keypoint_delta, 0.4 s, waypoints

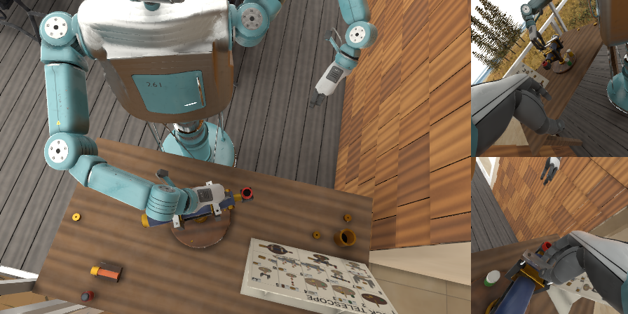R -43 866 186, 6 100 6, 97 -7 24, 13, tips 15 31 124, 25 58 125, 7 60 125. L 284 817 501, 0 100 0, 56 0 83, 33, tips 15 -14 124, 15 -80 125, 6 -44 74. Base. Camera 1122, 2 94 34, 100 -2 0

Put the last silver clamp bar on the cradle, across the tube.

R505505501501498495477502488t503518495i497490496m499493497 L500500500502500504497500496t500500500i500500500m500500500
